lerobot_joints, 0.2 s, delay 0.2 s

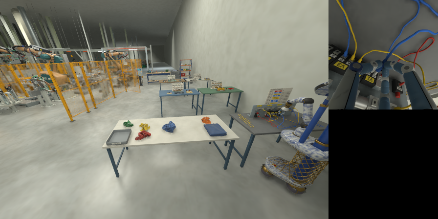R joints -34 12 -58 112 18 52 -125, 467 -114 171, 19 -1 -98, -4 100 -1, 4, tips 0 -11 143, 6 7 144, -5 9 143. Torso joints 507. Base. Camera -1011 2052 1149, 90 -7 -43, -10 -99 -4
{"j1.pos": -34.0, "j2.pos": 12.3, "j3.pos": -57.6, "j4.pos": 112.5, "j5.pos": 18.1, "j6.pos": 51.9, "j7.pos": -124.6, "grip.pos": 3, "thumb_x.pos": 0.0, "thumb_y.pos": -11.1, "thumb_z.pos": 143.1, "index_x.pos": 5.7, "index_y.pos": 7.1, "index_z.pos": 143.9, "middle_x.pos": -4.6, "middle_y.pos": 9.2, "middle_z.pos": 143.2, "t1.pos": 507.1, "forward.pos": 0.0, "left.pos": 0.0, "turn_left.pos": 0.0}

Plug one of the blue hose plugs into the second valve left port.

{"j1.pos": -22.8, "j2.pos": 27.8, "j3.pos": -51.2, "j4.pos": 103.3, "j5.pos": 31.0, "j6.pos": 54.0, "j7.pos": -133.4, "grip.pos": 7, "thumb_x.pos": 0.0, "thumb_y.pos": 6.3, "thumb_z.pos": 132.7, "index_x.pos": -15.1, "index_y.pos": -8.6, "index_z.pos": 125.6, "middle_x.pos": 14.1, "middle_y.pos": -8.1, "middle_z.pos": 125.9, "t1.pos": 507.0, "forward.pos": 0.0, "left.pos": -0.1, "turn_left.pos": 0.0}
